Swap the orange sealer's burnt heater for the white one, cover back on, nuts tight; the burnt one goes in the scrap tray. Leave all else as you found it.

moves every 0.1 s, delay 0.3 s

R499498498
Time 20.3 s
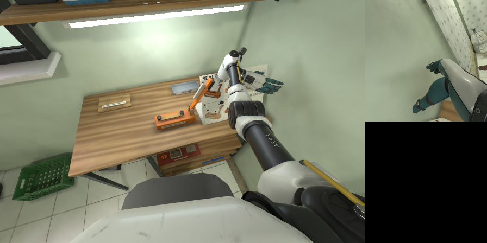C556 R610607384592526530534485407096t515488623i521606624m504606625r487607622l472604602e552590314 E494555

hold
Ri501500500r500489501l500498501
Ri502500500m501500500r500458494l502476507
Rm502500500r502437467l506446496
Rm502500500r503449447l507439468
Ri501500500r502476456l505461455
Rl501489465
Rr500500496l500501483
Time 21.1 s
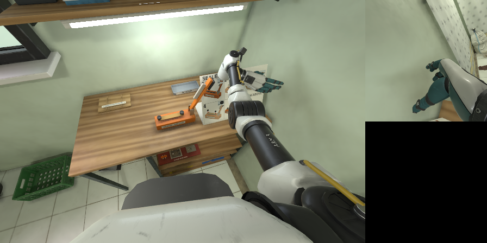C556 R610607384592526530534485407096t515488623i523605624m505606625r488563614l474577609e552590314 E494555

Rt500501500i500499500m500499500r500501495
R499491500503499498500t500512501i500485501m500488500r500501496l501500497
R499482503508497496500i500485501
R499473504512495494500t500514501i500487500m500488500
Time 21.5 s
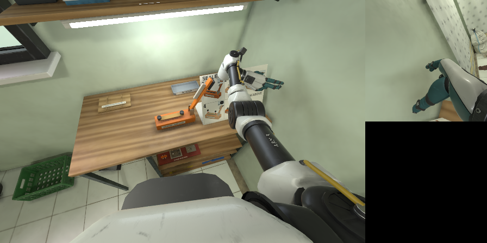C556 R610607384592526530534485407096t515488623i524605624m506606625r490539570l478539563e552590314 E494555

R499469504513493492500t500512500i500489500m500488500
R499466503514492490500t500513500i500488500m500488500
R499464502515491488500t500513500i500488500m500488500
R497464499514490485500t500512500i500490500m500488500
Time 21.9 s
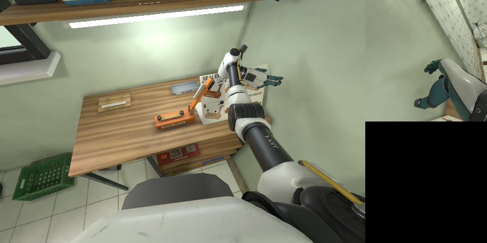C556 R610601386592519535537492408077t515500624i524590625m506594625r490540566l479539560e552592313 E494555

R495464496513489483500t500509500i500495500m500493500
R491465493512487481500t500502500i500497500m500495500
R488465490511486478500t500502500m500497500
R483467487508485475500t501511498i500493499m500493498r500500498l500500499
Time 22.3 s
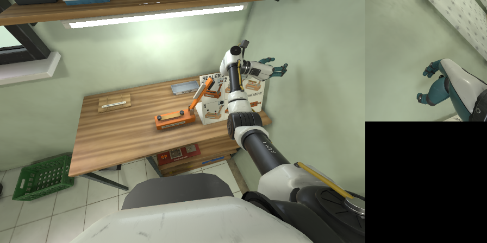C556 R609587388588496548548503412047t515516624i524576625m506579625r490540566l479539560e553600308 E494555

R477470485506484473500t500501500i500499500m500499500r500500499
R469475483502482471500t500499500i500501500
R462481482499480469500m500502501r500500501l500500501
R454491482494478467500
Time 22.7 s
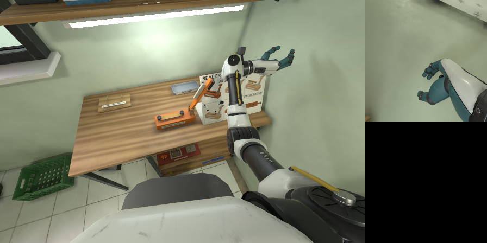C556 R604572385571465561564498423035t515522624i524572625m506573625r490540566l479539560e553611299 E494555

R446501482489478465500
R455506486490483472500
R476505492495491486500
R493501499499497496500
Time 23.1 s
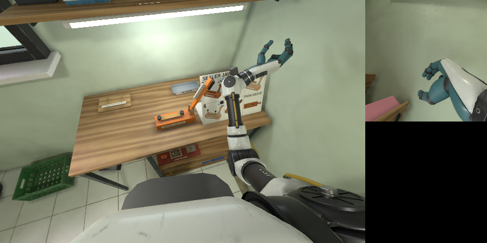C556 R589564380533444576576468443037t515521624i524573625m506573625r490540566l478539560e555624282 E494555

hold
hold
B499502504
R499498498 B495506516
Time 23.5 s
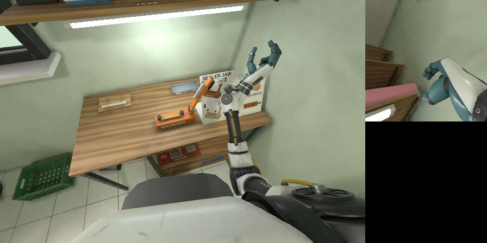C556 R576566377507446584573445459037t515521624i524573625m506573625r490540566l478539560e556629272 E494555

B490512532
B486518547
B482523559
B479526568
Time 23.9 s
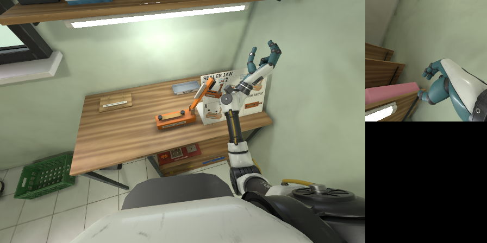C556 R576566377507446584573445459037t515521624i524573625m506573625r490540566l478539560e555629271 E494555

B477528575
B476528576
B477527573
B479525566
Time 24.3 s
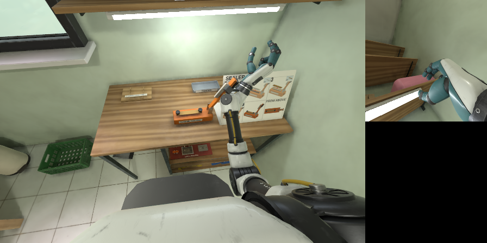C556 R576566376506446584573445459037t515521624i524573625m506573625r490540566l478539560e556629271 E494555

B483521556
B487516543
B492510527
hold
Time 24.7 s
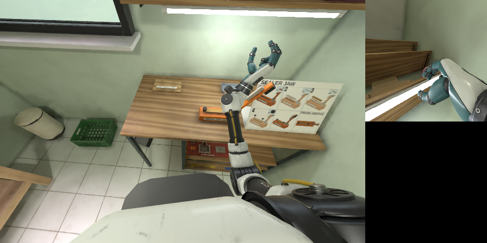C556 R577566377507446584573445459037t515521624i524573625m506573625r490540566l478539560e557629272 E494555

hold
hold
hold
hold
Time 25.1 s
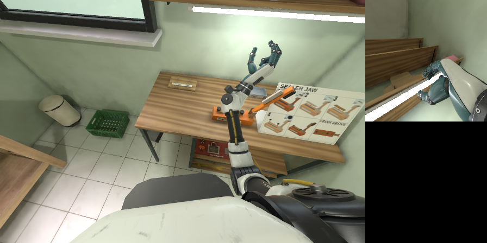C556 R577566377507446584573445459037t515521624i524573625m506573625r490540566l478539560e558629272 E494555

hold
hold
hold
hold
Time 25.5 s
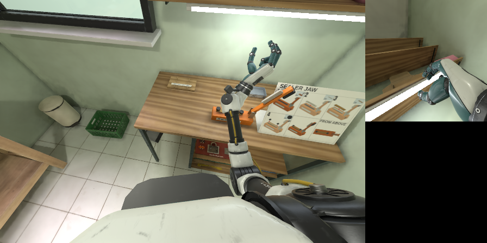C556 R576566377507446584573445459037t515521624i524573625m506573625r490540566l478539560e556629271 E494555

R499499499
R498504499e501506500
R498513499e502515500
R499523500e502523500
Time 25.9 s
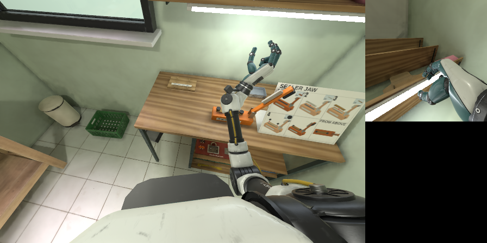C556 R576566377507446584573445459037t515521624i524573625m506573625r490540566l478539560e556629271 E494555

R499526500e502525500
R499525500e502525500
R499521499e503524500
R499514498e505523501
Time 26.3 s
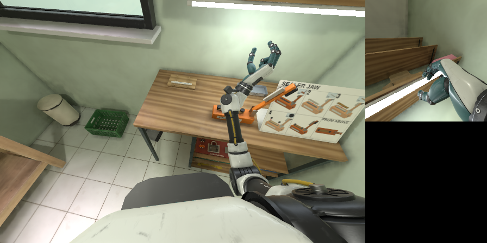C556 R576567376507446584573445459037t515521624i524573625m506573625r490540566l478539560e556629271 E494555

R499505498e505516502
hold
hold
hold
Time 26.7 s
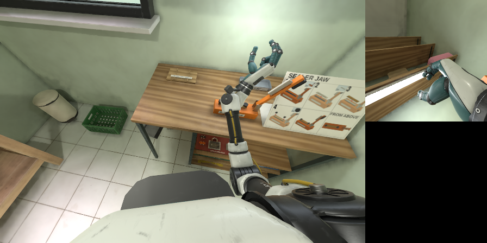C557 R577567374507446584573445459037t515521624i524573625m506573625r490540566l478539560e557629268 E494555

hold
hold
R498499499
R495498499500499498500
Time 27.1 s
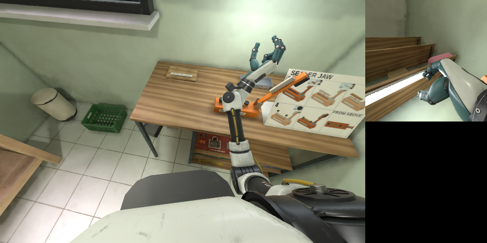C558 R577564373507446584573445459037t515521624i524573625m506573625r490540566l478539560e558629268 E494555

R491497499499498495500
R487497498498496491500
R482498498497495488500
R478499499495494486500
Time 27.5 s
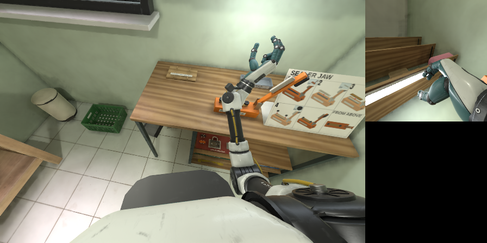C558 R576565373505446584572444460037t515521624i524573625m506573625r490540566l478539560e557629268 E494555

R474502499494493484500
R471506499492492482500
R469511500489492481500
R469515501486493480500
